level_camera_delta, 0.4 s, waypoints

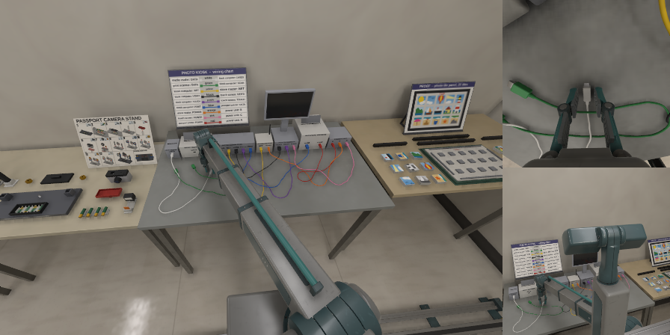R -221 787 715, 1 100 3, 96 0 -27, 27. Base. Camera 1659, 0 73 68, 100 0 0

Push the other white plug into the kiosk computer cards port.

R500501500500500500473 B500500500
